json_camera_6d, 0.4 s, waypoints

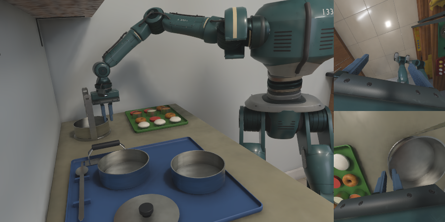R -252 31 1044, 6 95 31, -93 16 -32, 16. L 762 -59 499, 7 95 30, -98 0 21, 110. Base. Camera 388, -7 -95 -30
{"right": {"position": [-0.252, 0.031, 1.044], "rotation": [0.358, 0.272, -0.893, -0.932, 0.162, -0.324], "gripper": 0.016}, "left": {"position": [0.762, -0.059, 0.499], "rotation": [-0.200, 0.312, -0.929, -0.977, 0.001, 0.211], "gripper": 0.110}, "base": [0.000, 0.000, 0.000]}

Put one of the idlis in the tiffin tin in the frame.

{"right": {"position": [-0.205, -0.005, 1.037], "rotation": [0.199, 0.244, -0.949, -0.977, 0.123, -0.173], "gripper": 0.061}, "left": {"position": [0.762, -0.059, 0.499], "rotation": [-0.201, 0.311, -0.929, -0.977, 0.001, 0.212], "gripper": 0.110}, "base": [0.000, 0.000, 0.000]}
